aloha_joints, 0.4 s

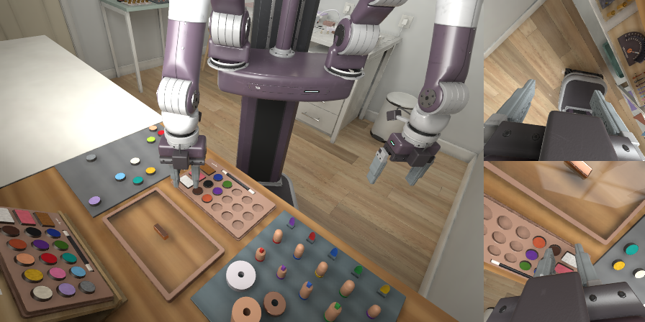R joints 13 30 30 91 1 29 -13, 445 -277 802, 0 1 -100, -1 -100 -1, 35. L joints 8 27 24 102 0 27 -8, 429 238 825, 0 0 -100, 0 -100 0, 94. Torso joints 635. Base. Camera 901 -189 1265, -76 7 -65, 2 100 8
[0.132, 0.467, 0.418, 1.780, 0.002, 0.478, -0.134, 1.00, 0.228, 0.518, 0.524, 1.593, 0.013, 0.510, -0.232, 0.38, 0.635, 0.000, 0.000, 0.000]

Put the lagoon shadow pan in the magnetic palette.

[0.131, 0.467, 0.418, 1.780, 0.000, 0.477, -0.132, 1.00, 0.446, 0.529, 0.509, 1.569, -0.001, 0.541, -0.438, 0.38, 0.635, 0.000, 0.000, 0.000]
